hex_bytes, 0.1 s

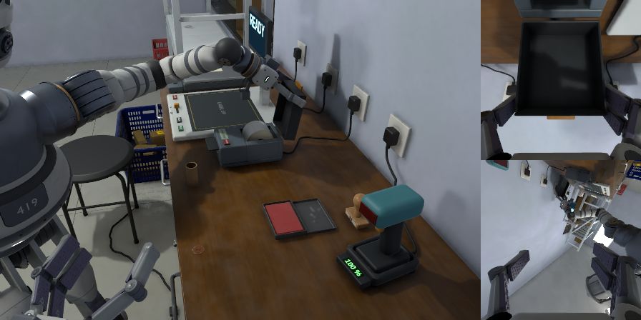R -151 325 305, 28 -20 94, -89 31 33, 104. L 152 423 973, 79 58 17, -21 0 98, 119. Camera 601, 0 55 84, 100 1 0

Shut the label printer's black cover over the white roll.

80080080080080080021F800800800800800800134
